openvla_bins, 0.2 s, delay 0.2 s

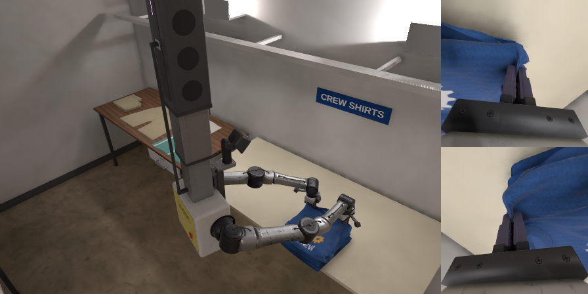R 706 421 1834, 21 72 65, -82 49 -28, 4. L 560 349 1958, 21 73 65, 65 -60 47, 3. Base. Camera 1529, -7 -83 -55

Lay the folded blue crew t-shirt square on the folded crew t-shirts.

128 133 131 128 128 128 13 128 133 131 128 128 128 0 128 128 128
